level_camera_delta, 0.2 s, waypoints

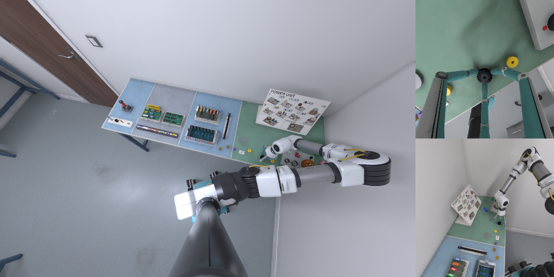R 425 1061 251, 0 100 0, 15 0 -99, 36, tips 0 -24 199, 20 12 200, -22 13 199. Base. Camera 1926, -1 93 36, 100 1 0

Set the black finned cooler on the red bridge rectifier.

R500500500500500500483t500502500i497498499m504497500 B500500500
